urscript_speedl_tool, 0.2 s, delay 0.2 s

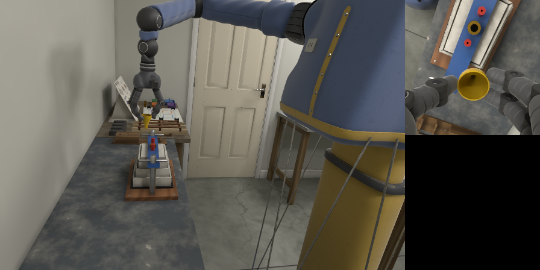R -206 289 1038, 0 100 1, -86 0 -51, 35, tips 0 -30 176, 15 28 178, -15 26 178. Camera 551, 3 33 94, 100 -9 0

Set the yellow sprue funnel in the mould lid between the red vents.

speedl(in_tool([0.099, -0.003, 0.092, 0.00, 0.00, 0.00]), a=5)
rq_move(221)
set_thumb([0.000, 0.000, 0.000])
set_index([0.000, 0.000, 0.000])
set_middle([0.000, 0.000, 0.000])
